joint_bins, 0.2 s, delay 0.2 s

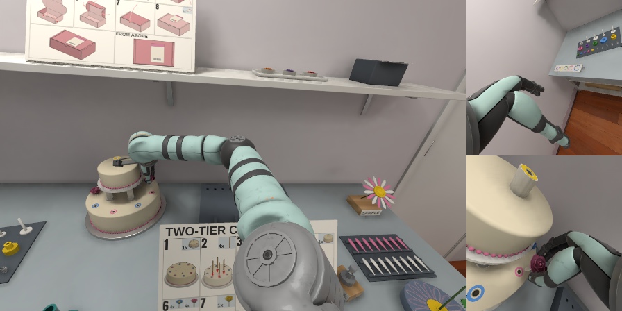R joints 65 76 -65 75 79 -81 99, 577 -523 166, 1 0 -100, 61 -79 1, 30, tips 13 17 104, 20 59 105, 5 59 105. L joints 15 131 17 98 147 -85 48, 408 364 507, 0 0 -100, -100 0 0, 81, tips 13 10 103, 18 -89 104, 3 -90 105. Torso joints 281. Base. Head -66 27. Camera 77 -84 616, 32 -81 -48, -91 -41 8

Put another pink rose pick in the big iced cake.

125 126 127 127 124 132 129 82 128 128 128 128 128 128 128 128 128 129 128 128 128 128 128 128 255 128 128 128 128 128 128 128 128 128 128 128 128 128 128 128
